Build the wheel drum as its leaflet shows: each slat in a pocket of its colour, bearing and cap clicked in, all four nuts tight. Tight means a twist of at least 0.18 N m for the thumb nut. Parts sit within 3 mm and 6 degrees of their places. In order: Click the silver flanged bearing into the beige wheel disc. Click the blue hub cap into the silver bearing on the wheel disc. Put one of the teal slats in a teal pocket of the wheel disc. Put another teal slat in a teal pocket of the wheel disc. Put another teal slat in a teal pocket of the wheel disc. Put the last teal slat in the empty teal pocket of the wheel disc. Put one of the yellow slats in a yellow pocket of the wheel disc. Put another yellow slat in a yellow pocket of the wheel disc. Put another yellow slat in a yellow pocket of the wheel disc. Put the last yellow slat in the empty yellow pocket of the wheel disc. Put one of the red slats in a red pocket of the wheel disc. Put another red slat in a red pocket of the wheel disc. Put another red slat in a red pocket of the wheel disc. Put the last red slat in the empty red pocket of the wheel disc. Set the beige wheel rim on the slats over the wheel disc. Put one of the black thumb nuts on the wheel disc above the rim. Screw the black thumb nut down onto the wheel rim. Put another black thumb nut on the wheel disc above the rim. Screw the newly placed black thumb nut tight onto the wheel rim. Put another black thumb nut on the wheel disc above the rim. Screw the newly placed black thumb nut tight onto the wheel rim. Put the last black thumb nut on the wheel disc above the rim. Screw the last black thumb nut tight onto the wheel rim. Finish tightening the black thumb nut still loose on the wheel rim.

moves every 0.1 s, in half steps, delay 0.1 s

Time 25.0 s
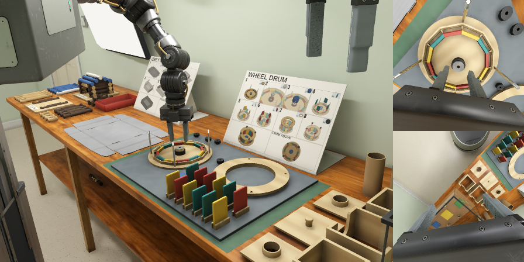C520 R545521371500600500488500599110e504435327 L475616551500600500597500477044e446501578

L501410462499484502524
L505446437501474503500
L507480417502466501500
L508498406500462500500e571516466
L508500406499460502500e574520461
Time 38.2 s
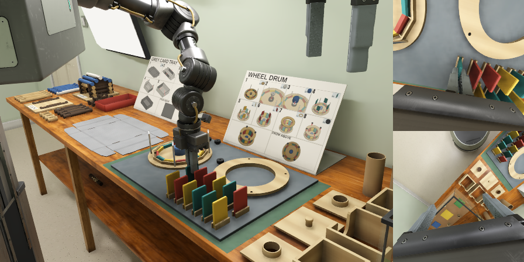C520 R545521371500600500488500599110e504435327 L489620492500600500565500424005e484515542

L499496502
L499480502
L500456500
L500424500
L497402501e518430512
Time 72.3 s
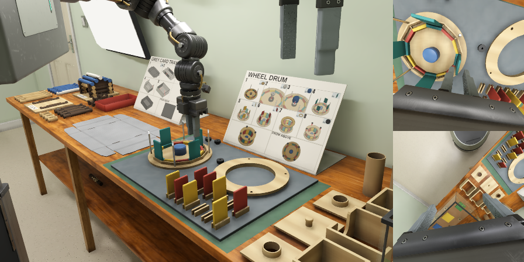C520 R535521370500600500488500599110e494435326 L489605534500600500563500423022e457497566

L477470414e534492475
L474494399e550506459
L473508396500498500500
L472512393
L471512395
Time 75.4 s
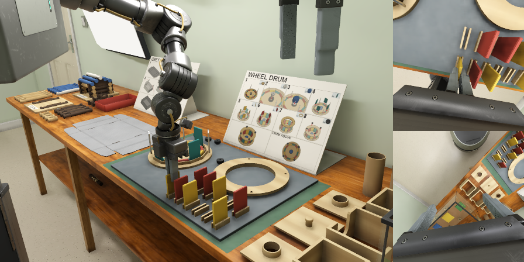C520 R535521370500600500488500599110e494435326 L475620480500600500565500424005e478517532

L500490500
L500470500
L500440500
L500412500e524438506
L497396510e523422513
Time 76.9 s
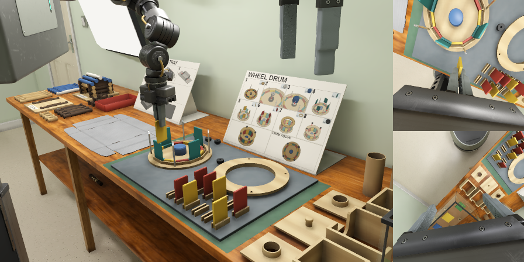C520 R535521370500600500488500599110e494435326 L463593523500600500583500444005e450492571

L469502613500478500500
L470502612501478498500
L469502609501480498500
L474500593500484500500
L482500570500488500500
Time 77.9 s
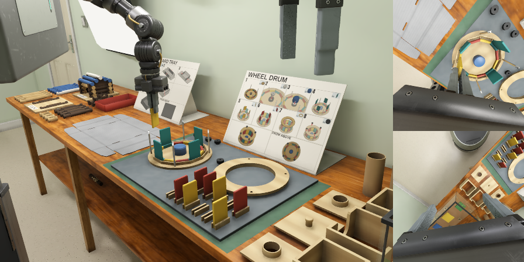C520 R535521370500600500488500599110e494435326 L454593560499600500593501464005e413486585

hold
L496522500
L496544500
L497568501
L500580500e539528492
L500576500e541532488
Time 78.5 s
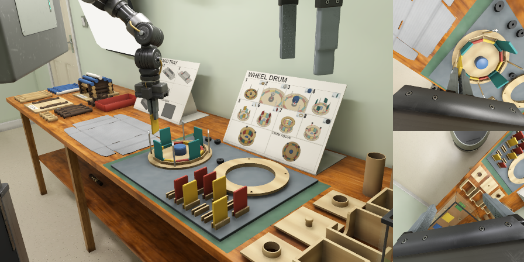C520 R535521370500600500488500599110e494435326 L453602560499600500593501464005e416489584

L503558499499500497500e531526490
L501540498e516522493
L500526500e507518495
L500520500e505516496
L500516500e502516497
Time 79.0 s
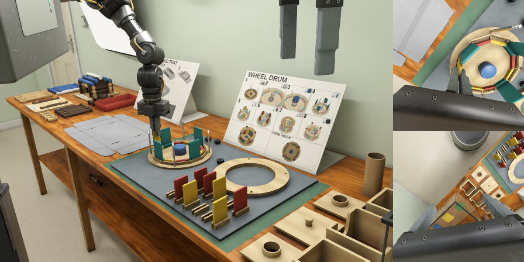C520 R535521370500600500488500599110e494435326 L453616560500600500593500464005e423496582

L500510500e501508498
Le501506498
L500502500
hold
hold
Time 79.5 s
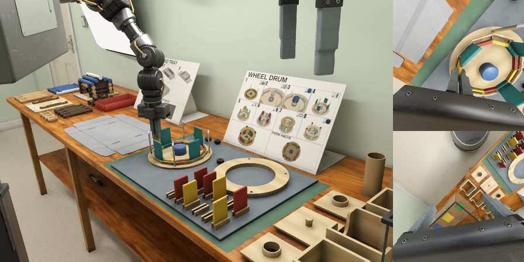C520 R535521370500600500488500599110e494435326 L453618560500600500593500464005e424498581

L500502500500500500517
hold
hold
hold
hold
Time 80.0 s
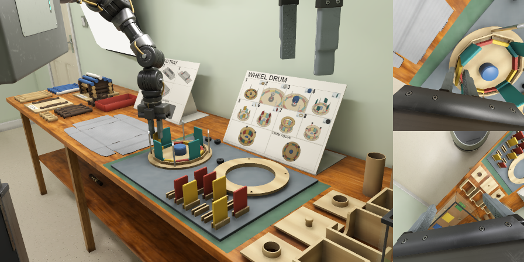C520 R535521370500600500488500599110e494435326 L454618560500600500593500464022e424498581

hold
L500496500
L500480500
L500460500
L499432497
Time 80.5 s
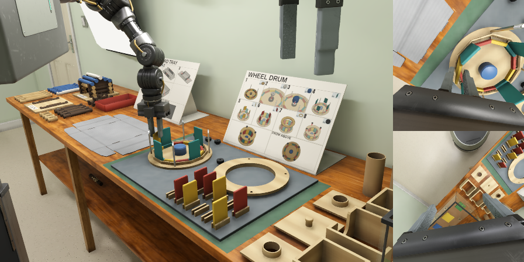C520 R535521370500600500488500599110e494435326 L454616560500600500593500464022e423497581

L503414490
L514424462500506500500
L524448431499512502500
L533476411499514502500
L539496400500514500500e592516473
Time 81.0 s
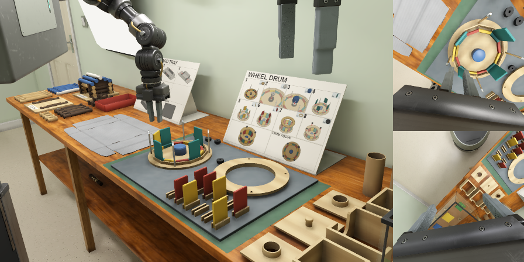C520 R534521370500600500488500599110e494435326 L457599550500600500591500459022e420490583

L538508398500516500500e605522462
L537508400500516500500e606526453
L536506399499516502500e602528449
L537504397500516500500
L537506397500514500500
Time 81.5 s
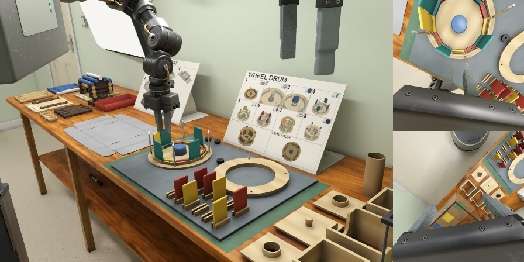C520 R535521370500600500488500599110e494435326 L467600523500600500585500447022e446496573

L537506397500514500500
L537506400500516500500
L537506400500516500500
L536506399500516500500e577518406
L536506399500516500500e570512406
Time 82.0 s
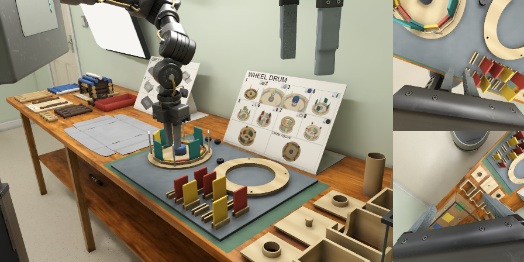C520 R535521370500600500488500599110e494435326 L477602496500600500576500436022e470504553

L536506399500516500500e561512401
L537508400500514500500e553514401
L534516405500514500500e542518404
L531524414498514499500e529522415
L519532444e513524443
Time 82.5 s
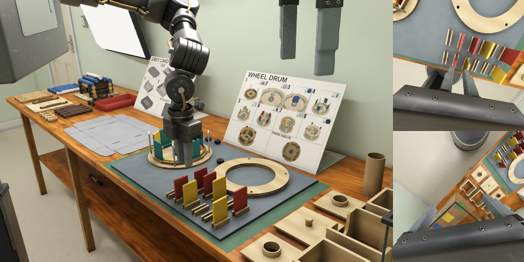C520 R535521370500600500488500599110e494435326 L486605470500600500567501426022e485507526

L509536475500504500500
L500526496
hold
hold
hold
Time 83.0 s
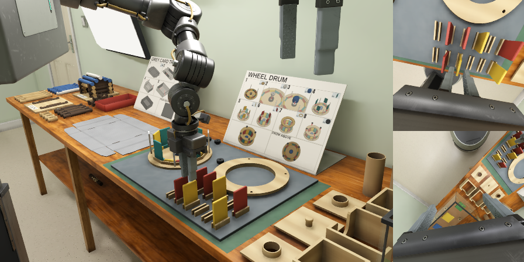C520 R535521370500600500488500599110e494435326 L488611465500600500565501424022e487512518

L500516500
L502534501
L500542500
L500538500
L499526502
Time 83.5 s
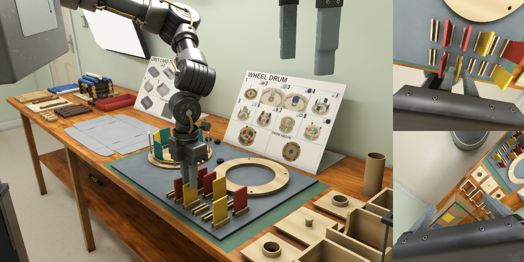C520 R535521370500600500488500599110e494435326 L488618465499600500565501424022e485516517

L499512502
hold
L500500500
L500500500498500499478
hold
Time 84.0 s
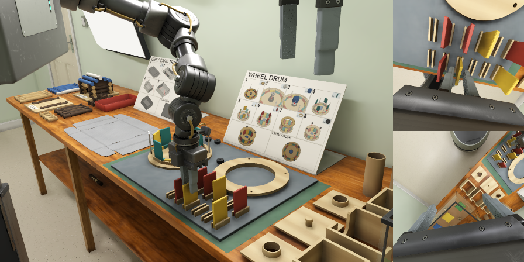C520 R535521370500600500488500599110e494435326 L488620465500600500565500424022e484518517

hold
L500498500
hold
hold
L500496500
L500480500
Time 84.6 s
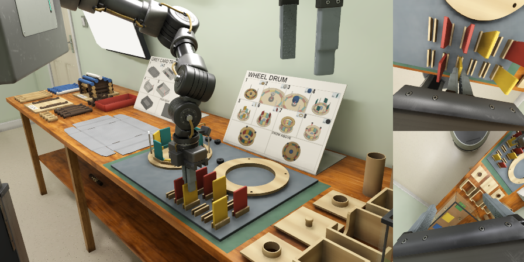C520 R535521370500600500488500599110e494435326 L488620465500600500565500424005e484518517

L500456500
L500424500
L501400503
L499396518502506501500e519422524
L498406540502512501500
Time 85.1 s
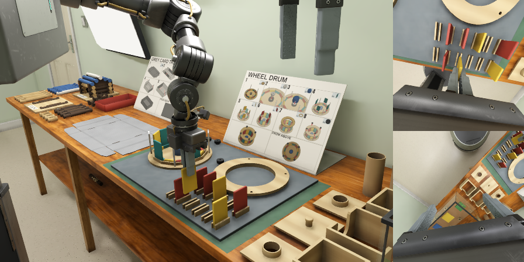C520 R535521370500600500488500599110e494435326 L488605465501600499565499424005e487509520

L496440573502520501500
L494476602499528502500
L492496617499532502500
L493502620500532500500
L494504618500534500500e437476593
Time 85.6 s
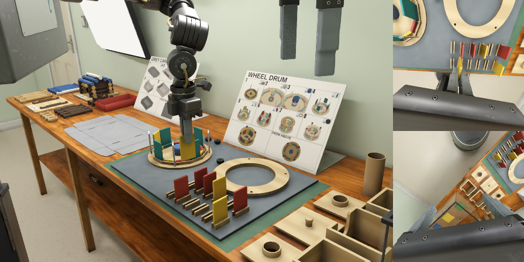C520 R535521370500600500488500599110e494435326 L487592485500600500548500412005e481496540

L493502615500534500500e430478589
L494500613500532500500e428478581
L493502615500532500500
L495502616501534498500
L493502615501534498500
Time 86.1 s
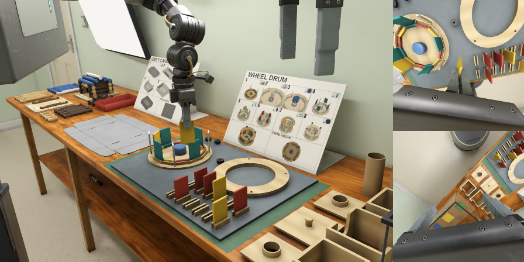C520 R535521370500600500488500599110e494435326 L486593516500600500520500402005e463491563

L493500615500532500500
L492500617502532501500
L493500615500534500500e443482533
L496502614500534500500
L496502614501534498500
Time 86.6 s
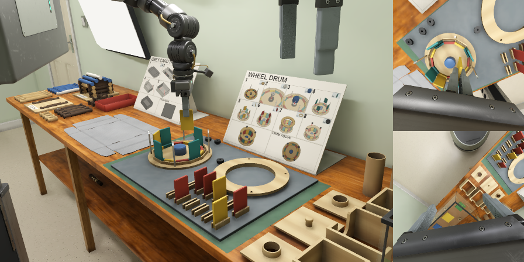C520 R535521370500600500488500599110e494435326 L484593547500600500490500401005e444487575

L495502607501532498500
L495500587500526500500
L496500562502518501500
L497500530
hold
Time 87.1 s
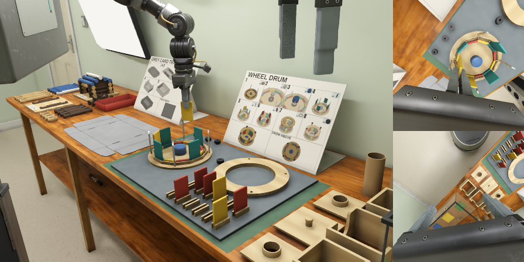C520 R535521370500600500488500599110e494435326 L483593572500600500466500406005e436485579

hold
hold
L502520501
L505544503
L503568502
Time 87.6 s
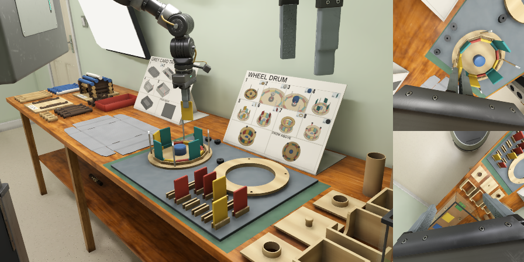C520 R535521370500600500488500599110e494435326 L483595573500600500465500406005e436486579

L502580501
L499576497
L499558497e520532484
L499540497e514518487
L498526499
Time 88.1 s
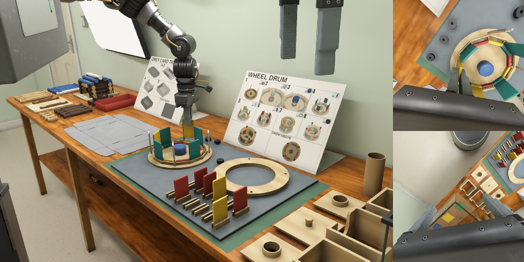C520 R535521370500600500488500599110e494435326 L483613573499600500465500406005e443496575

L498520499500502500500
L500516500
L501510498
hold
hold
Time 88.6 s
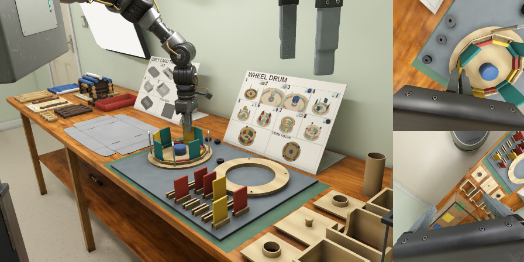C520 R535521370500600500488500599110e494435326 L483618573499600500464500407005e445500573

L500502500498500499517
hold
hold
hold
hold
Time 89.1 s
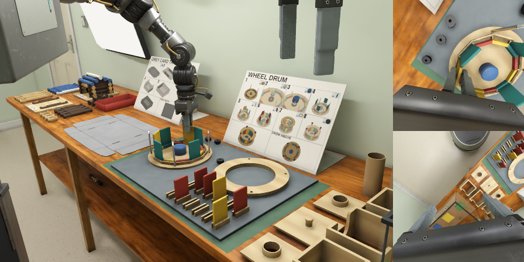C520 R535521370500600500488500599110e494435326 L483619573500600500464500407021e445500573

hold
L500488500
L500468500
L501442498
L500416496500498500500
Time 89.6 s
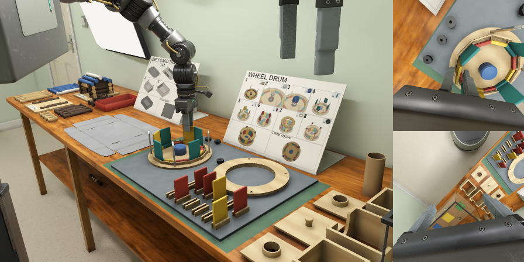C520 R535521370500600500488500599110e494435326 L483616573500600500464500407022e444498574

L506414473500492500500e473462519
L514436437500482500500
L521468409502472501500
L527492394501468503500
L530504388499468502500
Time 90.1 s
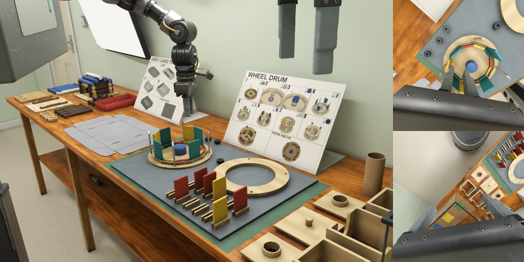C520 R535521370500600500488500599110e494435326 L486599562501600500476501403022e441490577

L529508390498468499500
L524508390500468500500
L524506390500468500500e568520451
L525506388500468500500e569518446
L527506389500466500500
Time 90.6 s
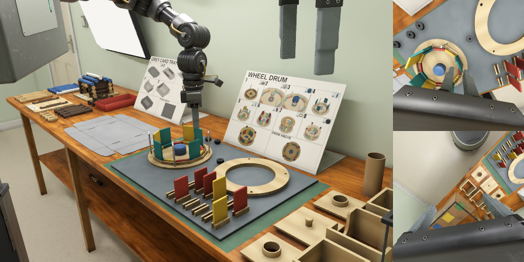C520 R535521370500600500488500599110e494435326 L493600532500600500505500400022e456496567

L528506392500468500500
L528506392500468500500
L526506391500468500500
L525506388498466499500e563514416
L526506391500468500500
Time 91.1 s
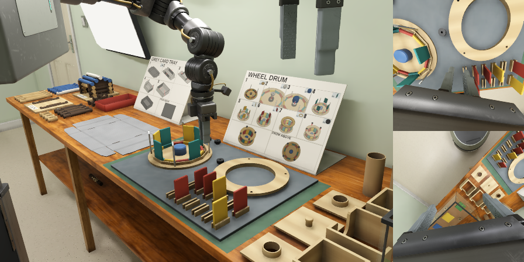C520 R535521370500600500488500599110e494435326 L500602503500600500534500406022e473503549

L526506391500468500500
L525510393500468500500
L523518396500468500500
L519528421500476500500
L511538456498488499500
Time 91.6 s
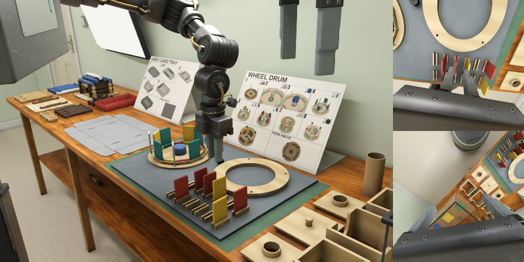C520 R535521370500600500488500599110e494435326 L507605475500600500560500420022e486508525

L504534484498496499500
L501518498
hold
hold
hold
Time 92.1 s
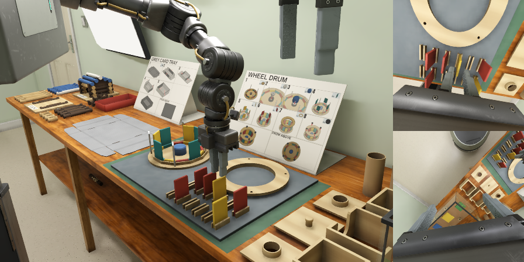C520 R535521370500600500488500599110e494435326 L508611469500600500564500423022e486513518

hold
L500516500
L500534500
L498544499
L500538500
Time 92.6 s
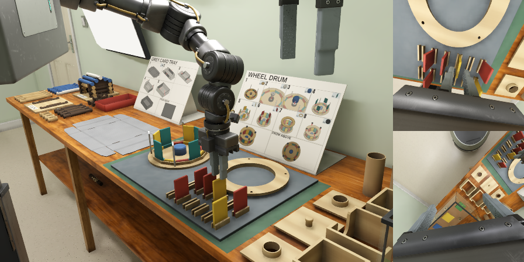C520 R535521370500600500488500599110e494435326 L508614469500600500564500423022e486515517

L500524500
L500512500
hold
hold
L498500499500500500478
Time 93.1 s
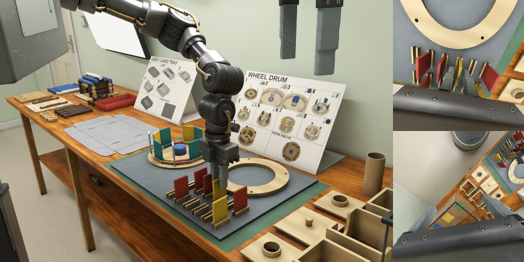C520 R535521370500600500488500599110e494435326 L508620469500600500564500423022e484519515

hold
hold
hold
hold
hold
L500496500
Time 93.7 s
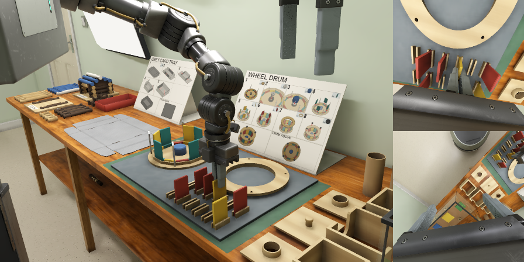C520 R535521370500600500488500599110e494435326 L508620469500600500564500423005e484519515

L500480500
L502458501e510468510
L502428501
L498406503
L492396510500504500500
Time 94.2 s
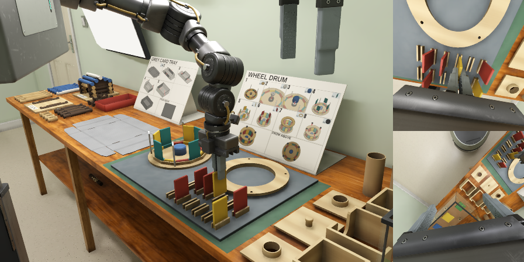C520 R535521370500600500488500599110e494435326 L508612469500600500564500423005e486513517

L483402523502510501500e513420535
L469436544501522503500e501430548
L454472566501532503500e482460565
L448494577499538502500e467484576
L448502577500538500500e463488575
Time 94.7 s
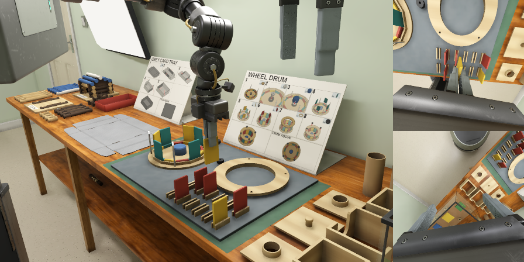C520 R535521369500600500488500599110e494435326 L502592477500600500552500415005e486497530

L448502577500538500500
L447502576500538500500
L448502574500538500500
L449502575500536500500
L449502575499536502500
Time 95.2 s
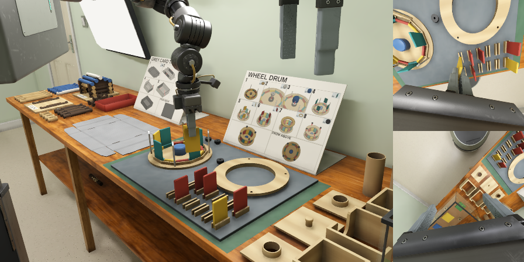C520 R535521370500600500488500599110e494435326 L489593497501600500520500402005e475495549

L448502577501538503500
L449502575500538500500
L449502575500536500500
L449502572500536500500
L451500569500536500500
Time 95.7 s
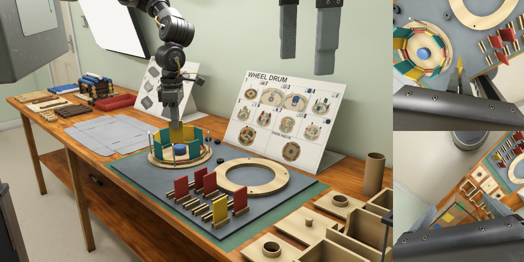C520 R535521370500600500488500599110e494435326 L475593517500600500486500401005e457493567

L462500557500528500500
L473502540500520500500
L488502518
L497500505
hold
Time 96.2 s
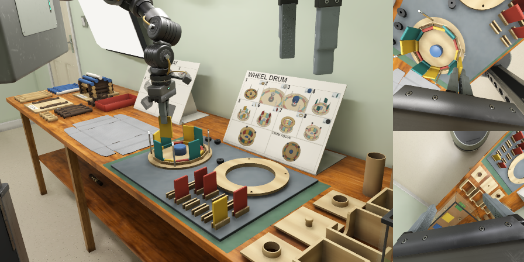C520 R535521370500600500488500599110e494435326 L467593530500600499465500406005e442491576

hold
L498520499
L498544499
L501570498500502500500
L503582499
